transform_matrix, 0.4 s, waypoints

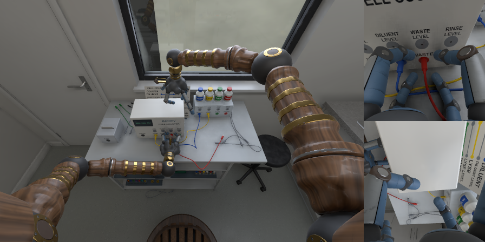R 792 35 1116, 0 0 -100, 66 -75 0, 50, tips 0 -25 165, 143 0 159, -1 45 172, -144 0 159. L 675 75 881, 93 0 -37, 24 -76 61, 55, tips 0 39 179, 39 0 179, -1 -36 177, -37 -1 177. Base. Head 0 50. Camera 115 1 1742, 64 0 -77, 0 -100 0
right matrix: 0.752 0.659 0.004 0.792 0.659 -0.752 0.001 0.035 0.004 0.002 -1.000 1.116; gripper: 0.050; thumb: 0.000 -0.025 0.165; index: 0.143 0.000 0.159; middle: -0.001 0.045 0.172; ring: -0.144 0.000 0.159
left matrix: 0.277 0.242 0.930 0.675 0.654 -0.757 0.002 0.075 0.704 0.608 -0.367 0.881; gripper: 0.055; thumb: 0.000 0.039 0.179; index: 0.039 0.000 0.179; middle: -0.001 -0.036 0.177; ring: -0.037 -0.001 0.177
base: 0.000 0.000 0.000
head: 0.001 0.874

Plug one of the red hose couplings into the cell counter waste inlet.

right matrix: 0.518 0.855 -0.009 0.781 0.855 -0.518 0.002 -0.033 -0.003 -0.008 -1.000 1.124; thumb: 0.000 -0.028 0.163; index: 0.146 0.000 0.157; middle: 0.000 0.039 0.171; ring: -0.147 0.000 0.158
left matrix: 0.278 0.242 0.930 0.613 0.654 -0.757 0.002 0.074 0.704 0.608 -0.368 0.905; gripper: 0.069; thumb: 0.000 0.037 0.179; index: 0.038 0.000 0.179; middle: 0.001 -0.052 0.180; ring: -0.048 0.000 0.180
base: 0.000 0.000 0.001
